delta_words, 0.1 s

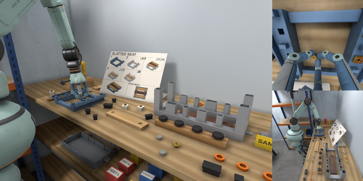R -323 328 903, 10 99 -2, -35 6 94, 11, tips 0 -17 146, 5 3 141, -15 10 147. Base. Camera 354, 0 30 95, 100 2 0

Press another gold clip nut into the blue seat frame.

R down 4 tipright 1 close 11t500508496i499500500m507488495
